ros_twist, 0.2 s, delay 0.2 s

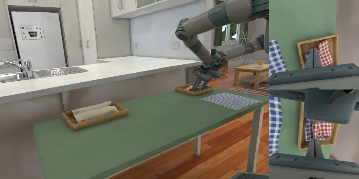R 653 -213 45, 47 0 -88, 88 0 47, 2. L 653 -91 36, 47 0 -88, 88 0 47, 2. Base. Camera -260 1013 413, 82 -51 -25, -54 -84 -5

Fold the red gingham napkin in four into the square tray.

right_twist: {linear: {x: -0.018, y: 0.004, z: 0.001}, angular: {x: 0.00, y: 0.00, z: 0.00}}
right_gripper: {position: 0.002}
left_twist: {linear: {x: -0.032, y: 0.000, z: -0.001}, angular: {x: 0.00, y: 0.00, z: 0.00}}
left_gripper: {position: 0.002}
cmd_vel: {linear: {x: 0.000, y: 0.000}, angular: {z: 0.00}}
